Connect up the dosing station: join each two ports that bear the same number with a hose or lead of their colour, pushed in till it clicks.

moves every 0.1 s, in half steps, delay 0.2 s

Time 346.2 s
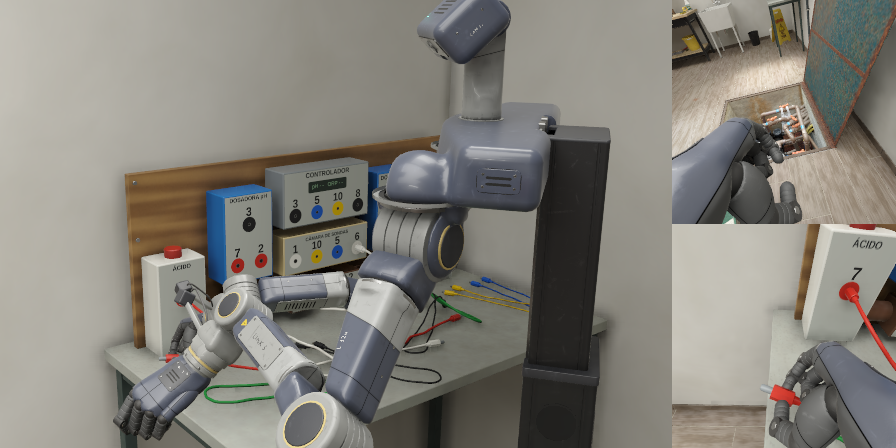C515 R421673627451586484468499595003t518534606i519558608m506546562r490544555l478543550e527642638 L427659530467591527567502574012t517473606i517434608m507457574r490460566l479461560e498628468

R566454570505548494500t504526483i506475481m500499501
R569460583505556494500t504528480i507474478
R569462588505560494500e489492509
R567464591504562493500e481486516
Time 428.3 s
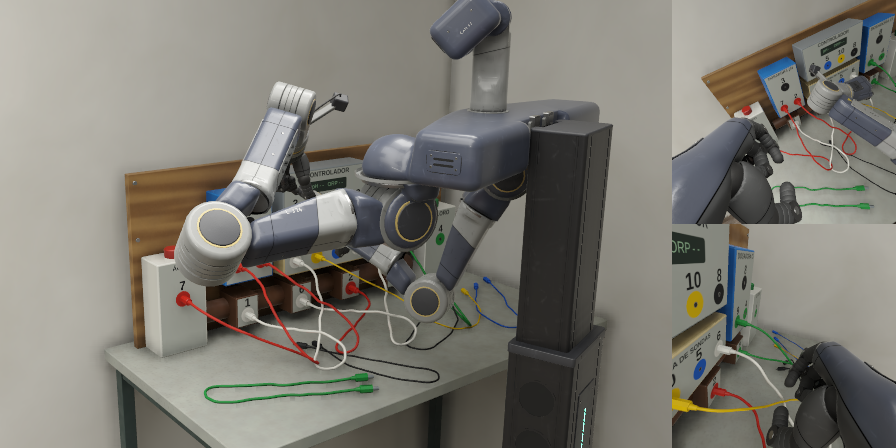C515 R511642712499586552584473547013t517527606i517567607m506544574r490540566l478539560e549645641 L484587611528594520552503415013t517473606i517433608m506457574r490460566l479461560e459580515

B496493492
B489481480
B482469465
B476459454
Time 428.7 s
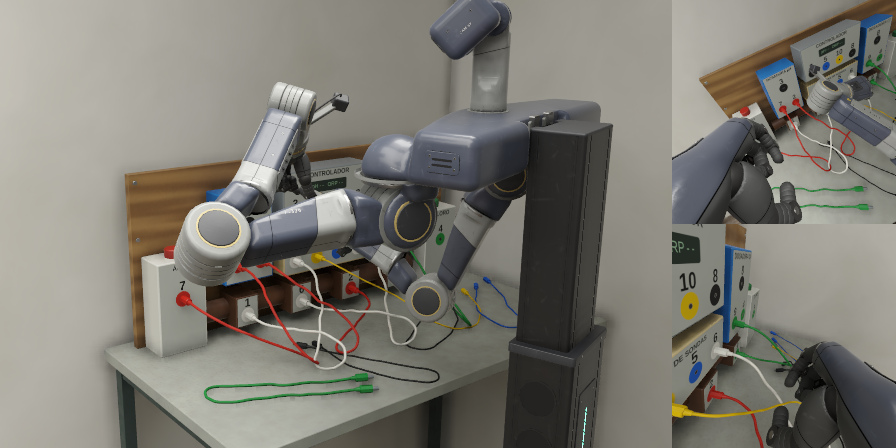C515 R516642714501585552585472545013t517527606i517567607m506544574r490540566l478539560e554645644 L487587613529594520550503413013t517473606i517433608m506457574r490460566l479461560e460580520

B472452447
B471450445
R500498494500500500500 B472453447
B475459453
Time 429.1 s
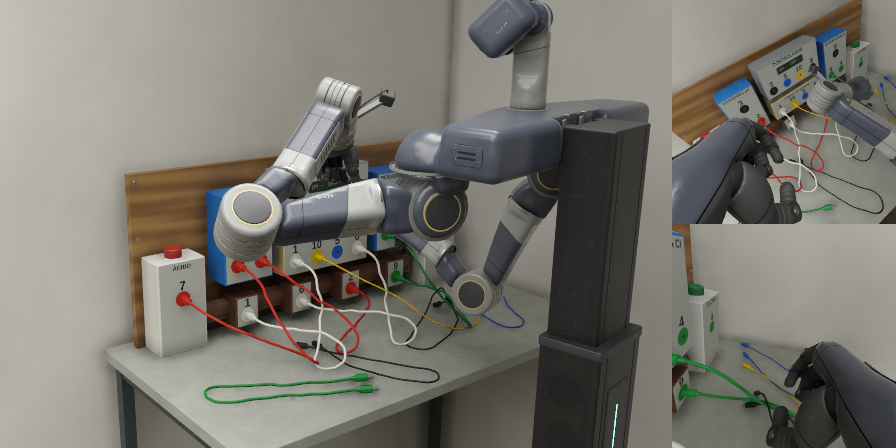C515 R561643731508586551591473531013t517527606i517567607m506544574r490540566l478539560e585646655 L516587637530594515536503407013t517473606i517433608m506457574r490460566l479461560e473580547

B481468463
B488480477
B496493491
hold
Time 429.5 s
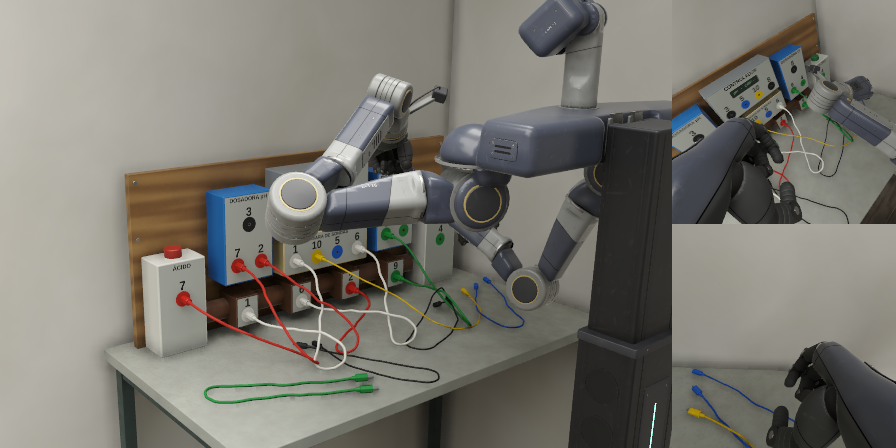C515 R593642738513586549594473521013t517527606i517567607m506544574r490540566l478539560e608645659 L538587649532594511525503403013t517473606i517433608m506457574r490460566l479461560e485581564

R493498496
hold
hold
hold
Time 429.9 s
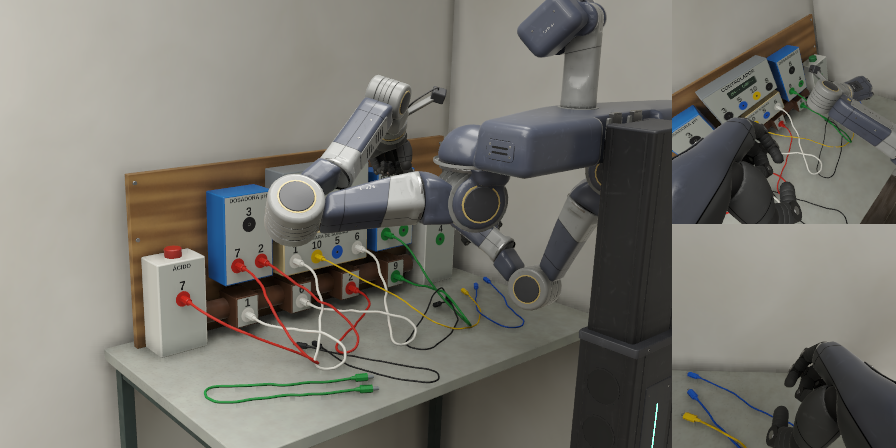C515 R590642737514586550594472520013t517527606i517567607m506544574r490540566l478539560e607645659 L535587648533594511525503403013t517473606i517433608m506457574r490460566l479461560e484580565

hold
hold
hold
hold
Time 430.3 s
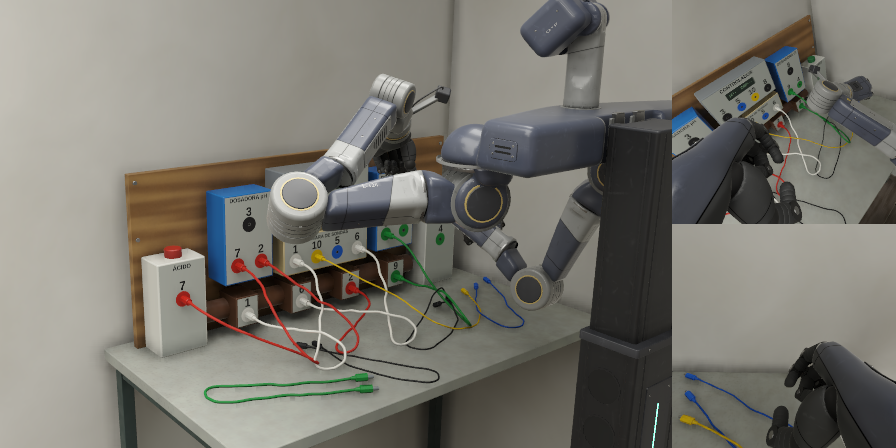C515 R592642737514586550594473520013t517527606i517567607m506544574r490540566l478539560e608645659 L537587649532594511525503403013t517473606i517433608m506457574r490460566l479461560e484580565

Rt501500501i500500501
Rt501497505i499505507
Rt501486515i497517516
Rt499472517i497531515
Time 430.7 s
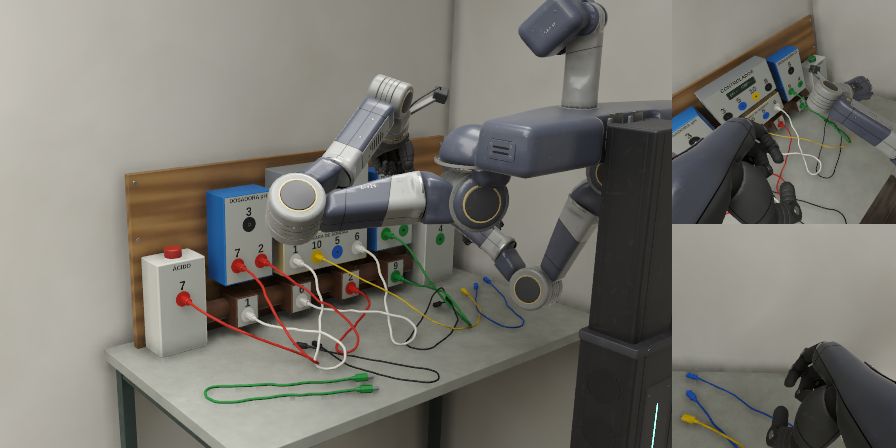C515 R592642737514586550594473520014t517527608i517568610m506544574r490540566l478539560e608645659 L537587649532594511525503403013t517473606i517433608m506457574r490460566l479461560e484580565

Rt497466511i499529508
Rt499476503
Rt499487499i501509499
hold
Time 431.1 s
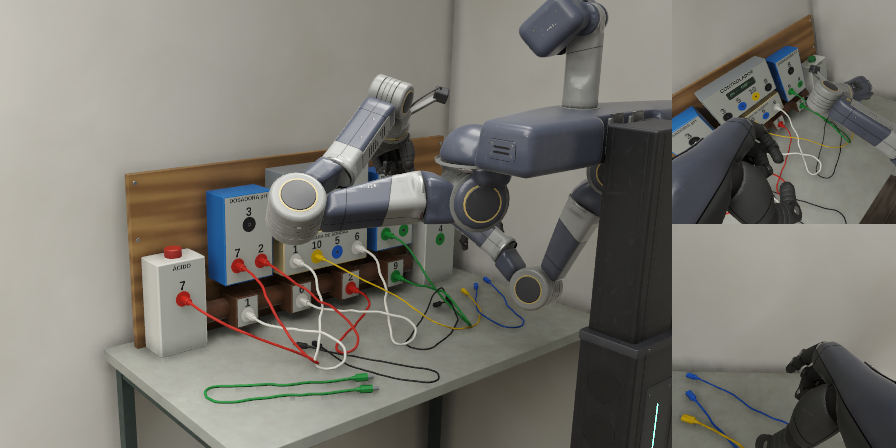C515 R592642737514586550594473520065t516492624i515601624m506544574r490540566l478539560e608645659 L537587649532594511525503403013t517473606i517433608m506457574r490460566l479461560e484580565

hold
R511506499499492502500t499502501i500495502
R520514498500484503500t499510501i500488502
R534524497499470504500t500515501
R546532495498458506500i500488500
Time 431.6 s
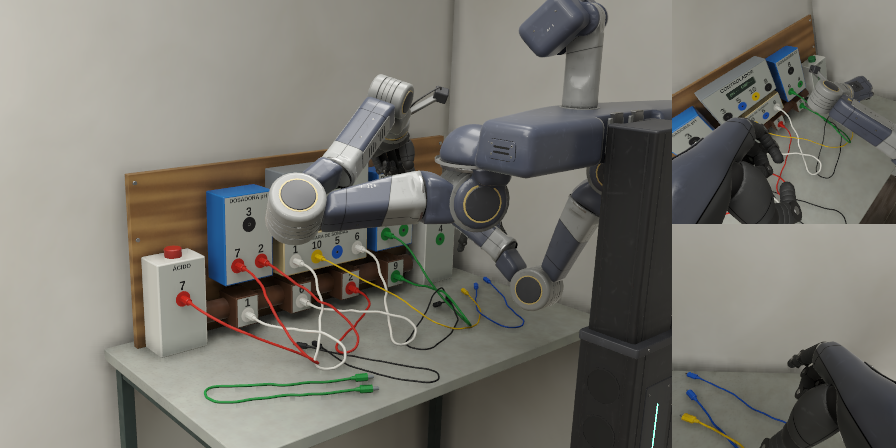C515 R593643737512586550593473524069t515489623i515603625m506544574r490540566l478539560e612647658 L536587649532594511525503403013t517473606i517433608m506457574r490460566l479461560e484580565

R558540494496448507500t500508500i500490499
R561544497495444509500i500489500
R561544497494442508500t500502498i500488500
R556544496493442505500t500509499i500487500
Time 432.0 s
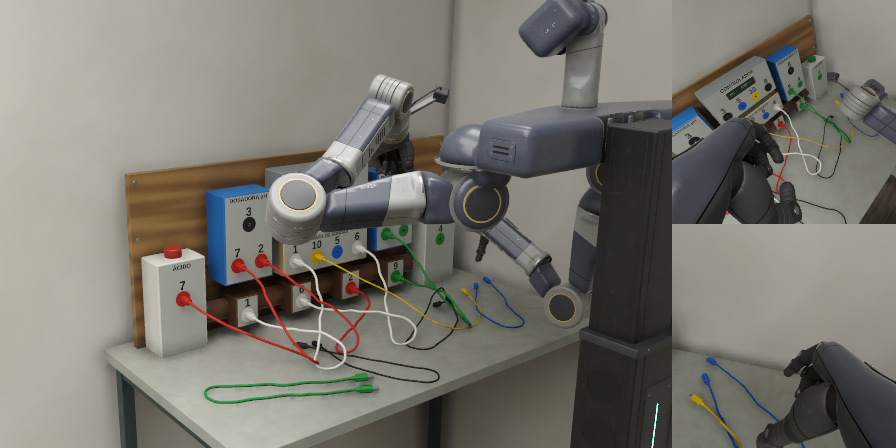C515 R602651736491587548581478554045t515505625i515587625m506544574r490540566l478539560e636653647 L537587649532594511525503403013t517473606i517433608m506457574r490460566l479461560e484580565

R549540492492442503500t500512500i500488500
R540536490492442503500t500512500i500489500
R532530490493442502500t500511500i500495500
R523526491493442499500t500510500i500496500e536484476
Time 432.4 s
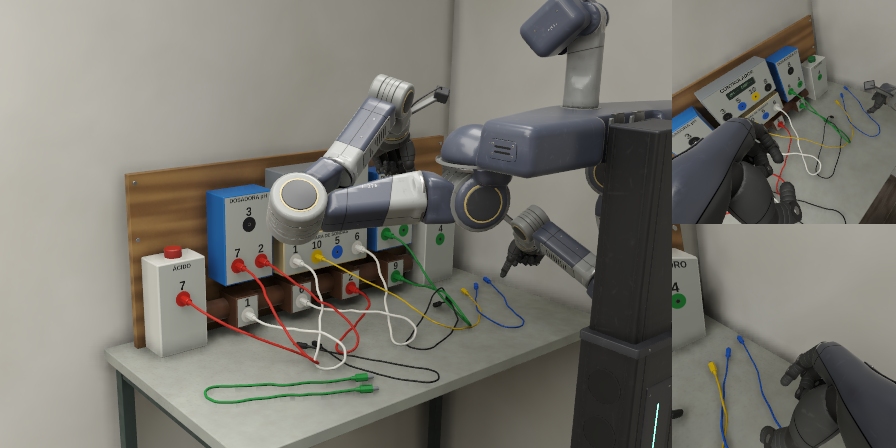C515 R613661735470589534551485585029t515514624i515572625m506544574r490540566l478539560e657650633 L537587649532594511525503403013t517473606i517433608m506457574r490460566l479461560e484581565

R519526490491442498500t500506500i500499500
R518526489491440495500t501511498i502485496m500500499r500500499l501500499
R516524487493440496500t500502500i500499500m499500500r500500501l501500500
R513522488494442495500t501510498i501491498m500500499r500500499e497508529
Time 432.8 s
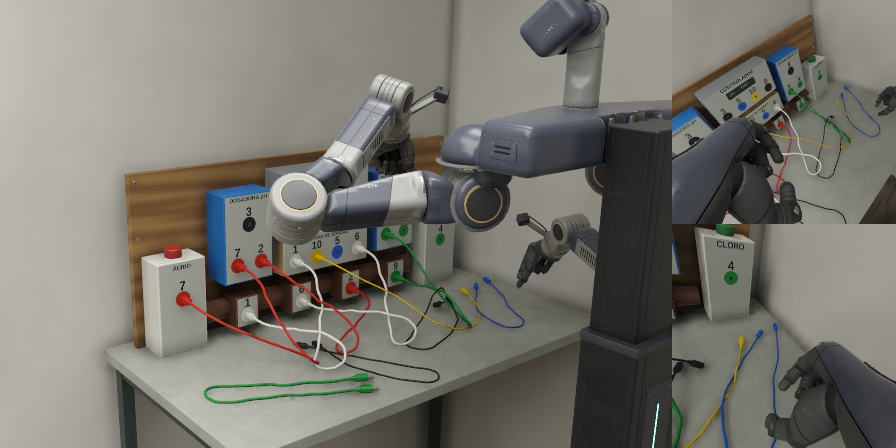C515 R617667732461591512510491599016t515524624i515567626m506544574r490540566l478539560e663648631 L537587649532594511525503403013t517473606i517433608m506457574r490460566l479461560e484581565

R515522489495442493500t502524492i503481492m500500497r500501498l500500498e492510540
R515524486495440493500t499499501i499505501m500500501r500500501l500499500e497508547
R513522488495446493500r500500501l500500501e521498547
R512518489497454495500m500500502
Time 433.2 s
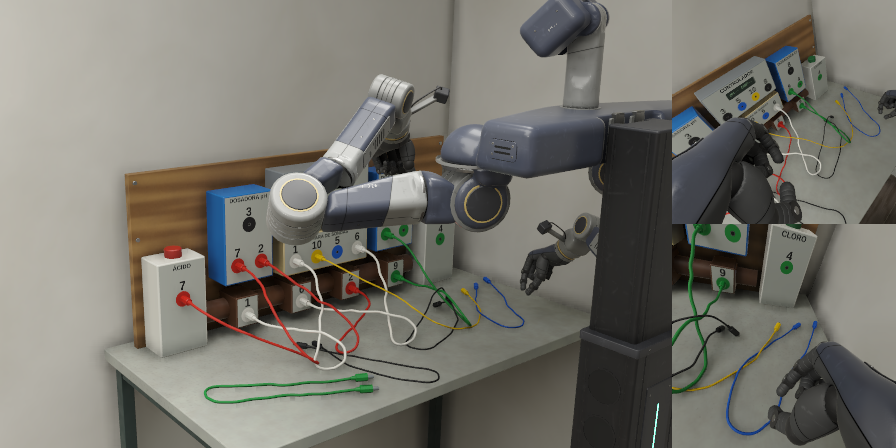C515 R621672729464593491466496594000t516540621i517551621m506544572r490541564l479539558e662650638 L537587649532594511525503403013t517473606i517433608m506457574r490460566l479461560e484580565

R511512493498468496500
R507506495500482497500t500498500
R503502497501492498500
hold
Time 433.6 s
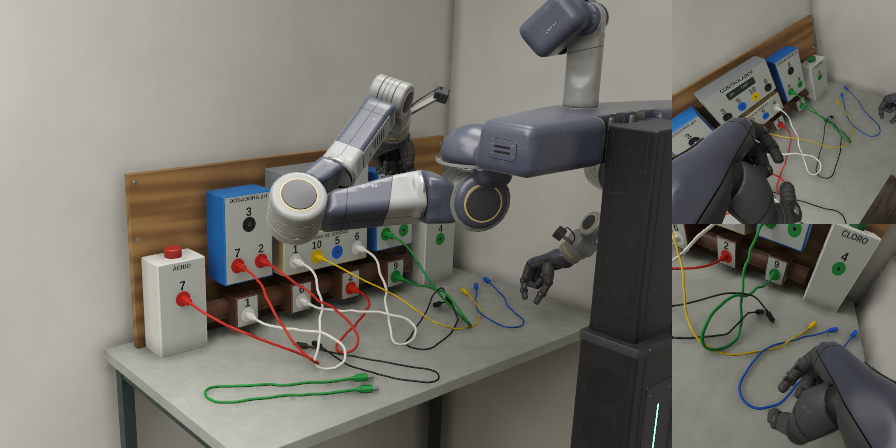C515 R623676727472594479439500579012t515528625i515566625m506544574r490540566l479539560e670647645 L537587649532594511525503403013t517473606i517433608m506457574r490460566l479461560e484580565

hold
hold
R494510495500502500500t500499500i500502500
R487524491500506500500
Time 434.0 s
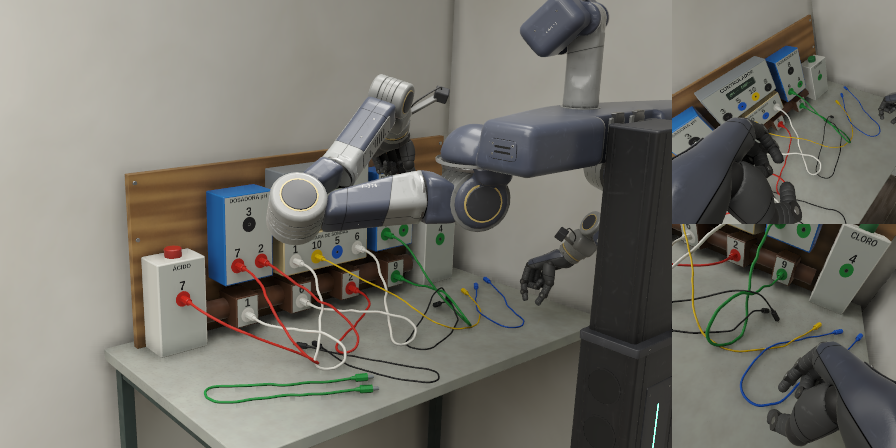C515 R623676726473594479437500578012t515528624i515566625m506544574r490540566l479539560e670647646 L537587649532594511525503403013t517473606i517433608m506457574r490460566l479461560e484580565

R476538485500510500500
R469548481500510500500
R476550485500508500500
R487546491
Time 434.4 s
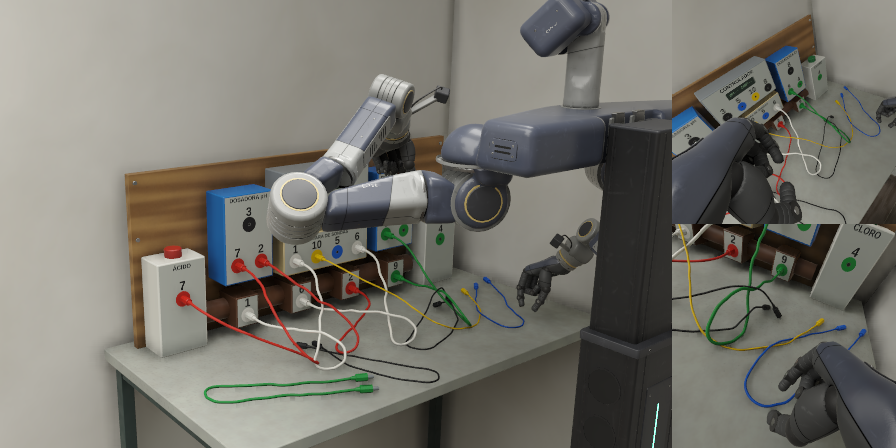C515 R619682724472594480442500581014t515527624i515567625m506544574r490540566l479539560e663649640 L537587649532594511525503403013t517473606i517433608m506457574r490460566l479461560e484580565

R494534495500502500500
R500520497
R503510497
Rt500504500i500495500
